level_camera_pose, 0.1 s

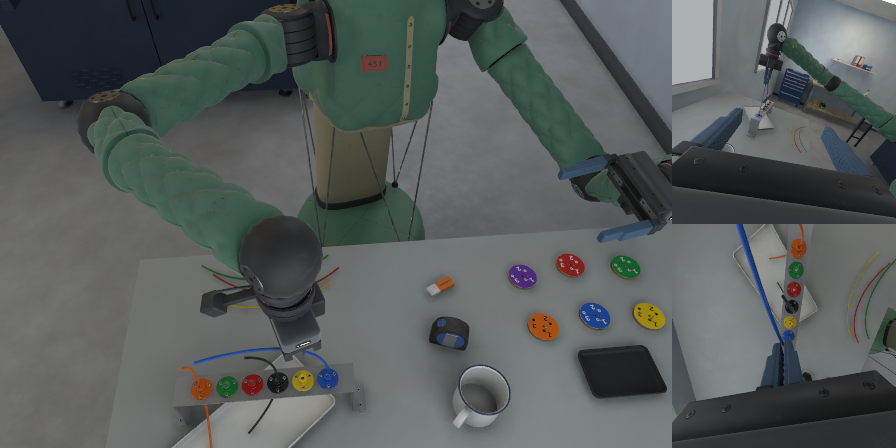R -61 657 310, -2 100 -1, -39 0 92, 3. L 380 587 506, -97 7 -24, -24 -8 97, 110. Camera 942, 0 78 62, 100 0 0
R485664327498600499461500592003 L595647377403507476476492597110

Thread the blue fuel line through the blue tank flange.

R485665328498600499461500592006
